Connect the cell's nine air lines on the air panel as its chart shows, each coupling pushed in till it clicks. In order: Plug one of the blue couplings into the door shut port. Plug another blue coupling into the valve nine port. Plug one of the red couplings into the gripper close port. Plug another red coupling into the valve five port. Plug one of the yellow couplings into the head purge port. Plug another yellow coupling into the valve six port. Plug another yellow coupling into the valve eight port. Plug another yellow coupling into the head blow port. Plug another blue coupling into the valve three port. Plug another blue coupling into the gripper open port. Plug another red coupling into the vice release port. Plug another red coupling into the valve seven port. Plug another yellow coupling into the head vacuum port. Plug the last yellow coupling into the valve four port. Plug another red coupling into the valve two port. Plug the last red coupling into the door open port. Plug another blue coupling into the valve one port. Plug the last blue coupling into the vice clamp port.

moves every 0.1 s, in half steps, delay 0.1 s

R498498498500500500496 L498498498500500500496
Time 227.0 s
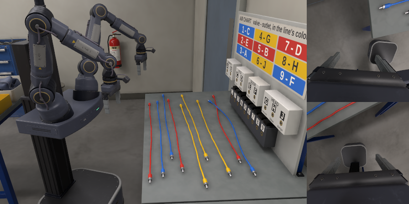C524 R446626525500600500471500404110e388520502 L476626672500600500470500404110e415523651

R496494494500500498500 L497494492500498498500
R495488486500500494485 L497488480500498496484
R490478471497498490500 L495476460497494490500
R485468455495498486472 L498464440495492484487
R482458443495498482500 L497454422495488480500
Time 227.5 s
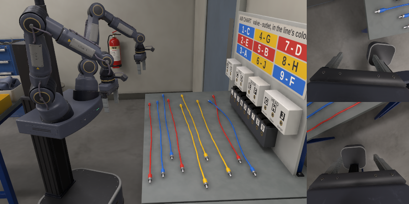C524 R445623521505600499472500404090e384519501 L476623666505600499474500404087e412521649

R480452437495498480484 L496450412495488478487
R479450433493496478500 L496448410495486478500
R479446431493496478485 L498446408495486478486
R479446431493496478500 L496448412497486478500
R479446431493496478487 L496448412497486478486
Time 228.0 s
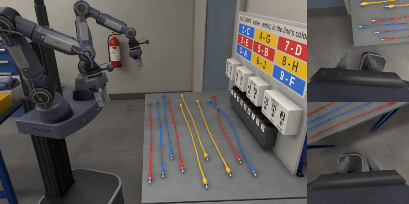C524 R441610504524597494474500403053e360519495 L476610643525597497486500401054e393518644

R479446433495498478500 L496448412497488478500
R481448433495498478489 L498448412497488478489
R484452439495496480500 L498450418499488480500
R484454443495498482496 L499452424499488480496
R487462455495498484500 L498462438497490484500
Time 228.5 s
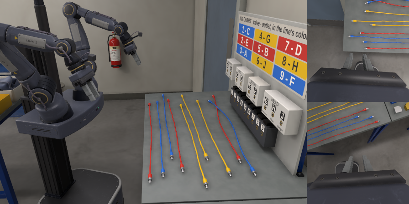C524 R436596486542590491478501403025e337524495 L476596620543590500497501400025e379519642

R490474469495498488500 L499474458497494488500
R495486484498500494500 L501486478500496494500
R500494494 L501494492
hold
hold
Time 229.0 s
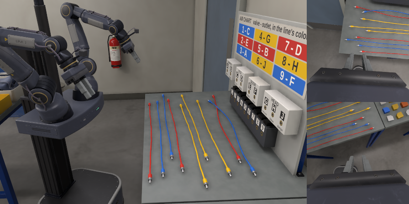C524 R434591480549587489478500402025e329528495 L476591612550587502502501400025e377519640

hold
B502498501
B508494505
B517487510
B526481516
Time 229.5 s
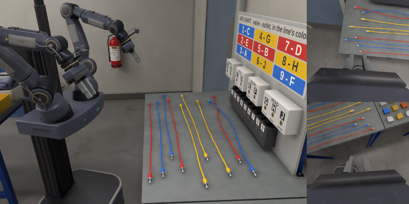C524 R436591479549587489479500402025e331528494 L476591612550587502503500400025e378519639

L504502494500500500500 B534475520
B540470525
L502500498 B545467528
B550464530
B554462532
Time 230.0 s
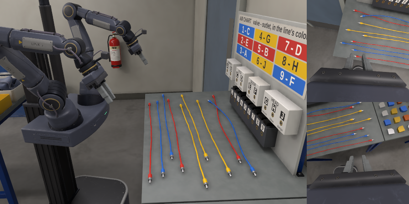C524 R460591465550587494488500401025e351528473 L488591600550586506512500401025e386519622

B555460533
B556460534
B555460533
B552462531
B549464530
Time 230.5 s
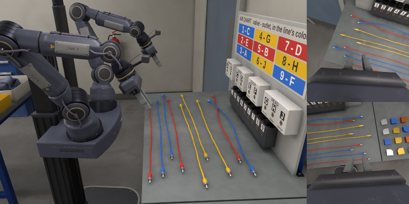C524 R496592449550587500500500400025e386528444 L508591587549587512524500403025e403519596

B544468527
B538472523
B530478518
B522483514
B513490509
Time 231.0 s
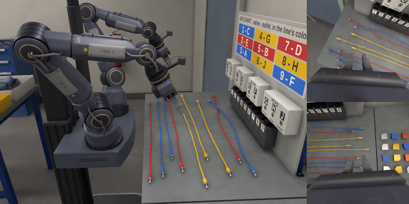C524 R522592441549587504508500400025e415528425 L522591579547587516532500405025e418519578

hold
hold
hold
hold
R502500500 L502500500
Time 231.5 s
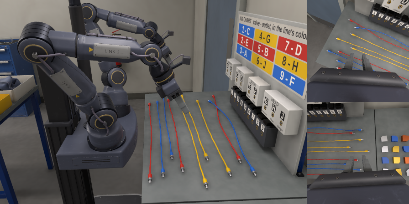C524 R524591441550587505509500400025e420528422 L522591579547587517533500406025e420519575

R514502499500504500500 L506506504500494500500
R530506500500512500500 L515512507500488500500
R556512500500520500500 L527522512500480500500
R578516501500528500500 L537532518500474500500
R594520500500534500500 L544540523500468500500
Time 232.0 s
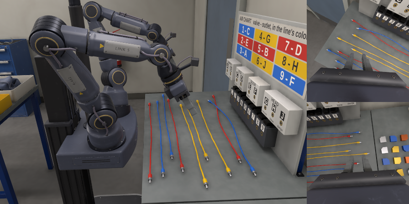C524 R533593440550587499499500400025e427524425 L527595581545587522543500410025e426518577

R600522499500536500500 L546540523500464500500
R604522499500538498500 L548540523500462498500
R600520497500538498500 L548540523500464498500
R598520497500536498500 L546540521500464498500
R600520497500536498500 L546540521500462500500
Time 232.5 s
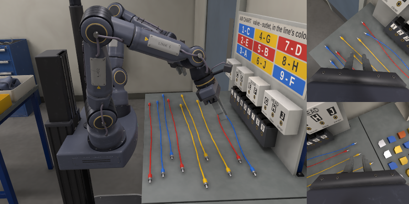C524 R560599440546587483465500406025e458519434 L540606587536587535570500428025e451522595

R598520497500536498500 L544540521500464500500
R598520499500538498500 L546542521500462500500
R588524498498538500500 L544542521502464498500
R576530497498538500500 L543540519502464498500
R554542496500538498500 L543540519500464500500
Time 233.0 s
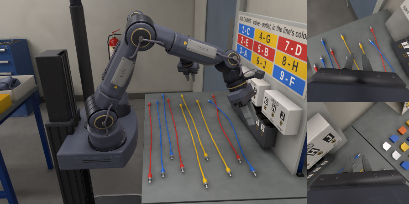C524 R586606440538587468436499423025e488526447 L552617593522587545590500456025e476533604

R528552496500536498500 L545540519500464500500
R508558495500536498500 L543540519500464500500
R498562496500536498500 L543540519500464498500
R494566496500538500500 L545540517500464498500e566558492
R494566498500538500500 L545540517502464500500
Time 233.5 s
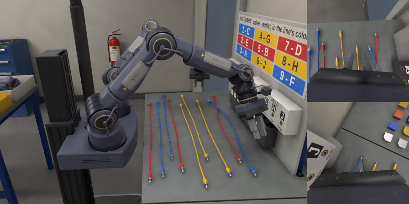C524 R591621439525587457414500449025e504537457 L564629598506587549599500489025e495546603

R494568498500536500500 L543542517500464500500
R492568499500536500500 L543542517500464498500
R492568497500538500500 L543542517500466498500
R492566499500536500500 L541544513502470500500
R492562499500534500500 L537548510502478500500
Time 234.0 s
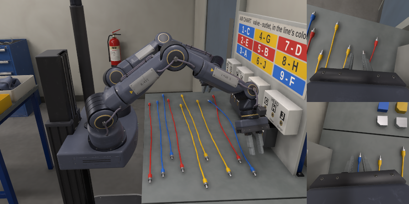C524 R590640439509587451402500482025e515549465 L577640603489587548598500521025e511562598

R494556498500532500500 L530550506500484498500
R494544498500524500500 L522542505500492498500
R496526498500514498500 L512530501
R496512500500508498500 L504514500
L500502500
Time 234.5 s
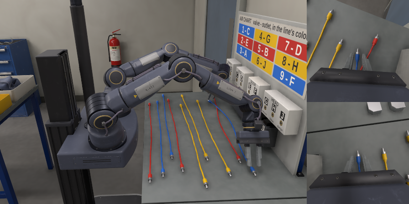C524 R589651439498587450400500504025e522561467 L583651604484587547595500531025e519575593

hold
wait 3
R496496498 L496496498
hold
L496498498
hold
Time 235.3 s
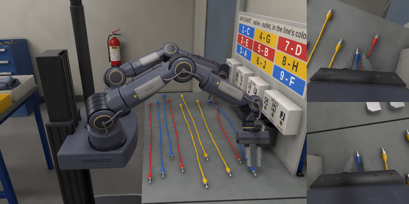C524 R589651439498587450400500504025e522561467 L583651604485587548595500531025e519575592

hold
R498510500500498500500 L498508500500500498500e504514504
R498522500 L496520500502498496500
R498528502500498500500 L496528500502498496500
R500524502500496500500 L498526500502498496500
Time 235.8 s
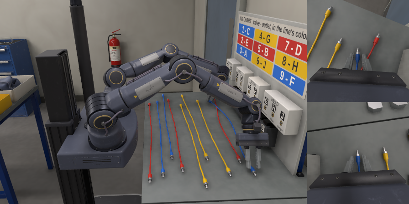C524 R589654439498587450400500503025e522562468 L583654604486587548595498532025e519576594

R498514500 L498514498
L498502498500500498500
hold
R498498498500500500475 L498500500500500500475
hold
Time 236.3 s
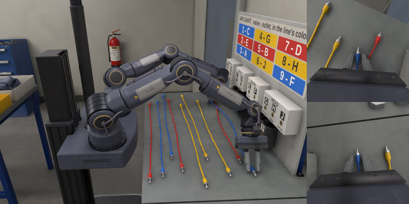C524 R589657439499586450400500501025e523564468 L583657604487587548595497532025e519577594

hold
hold
hold
hold
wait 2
R498488500 L498486500
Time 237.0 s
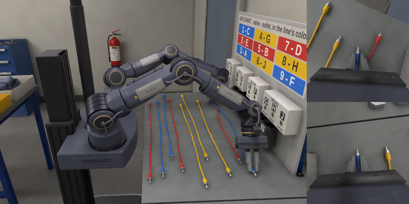C524 R589657439499586450400500501014e523564468 L583657604486587548595497532014e520578594

R498472500 L496472498
R496450500 L492450497500502498500
R494432500500496500500 L490432495500506500500
R486426499500490500500 L485424493500516500500e477452512
R480426497500484500500 L481426487500524502500e469448516
